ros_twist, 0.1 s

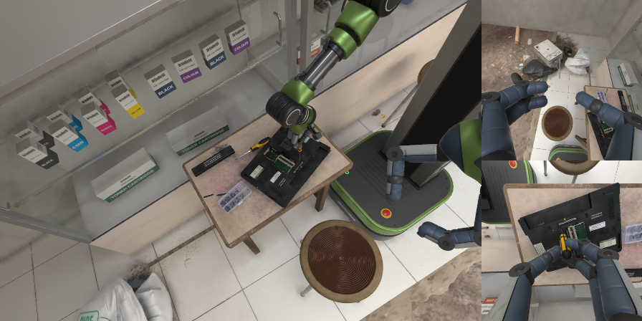R 431 -175 811, 3 1 -100, 100 8 3, 0, tips 0 -7 144, 12 13 146, -12 5 146. L 558 202 1234, 76 0 -64, 1 -100 1, 38, tips 0 28 129, 12 -27 130, -12 -27 130. Camera 734 207 1608, -10 -48 -87, -84 51 -18

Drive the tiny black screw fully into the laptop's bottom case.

right_twist: {linear: {x: 0.000, y: 0.008, z: 0.000}, angular: {x: -0.03, y: 0.01, z: -2.11}}
right_gripper: {position: 0.000}
right_thumb: {thumb_x: 0.000, thumb_y: 0.000, thumb_z: 0.000}
right_index: {index_x: 0.000, index_y: 0.000, index_z: 0.000}
right_middle: {middle_x: 0.000, middle_y: 0.000, middle_z: 0.000}
left_twist: {linear: {x: 0.000, y: 0.000, z: 0.000}, angular: {x: 0.00, y: 0.00, z: 0.00}}
left_gripper: {position: 0.037}
left_thumb: {thumb_x: 0.000, thumb_y: 0.000, thumb_z: 0.000}
left_index: {index_x: 0.000, index_y: 0.000, index_z: 0.000}
left_middle: {middle_x: 0.000, middle_y: 0.000, middle_z: 0.000}
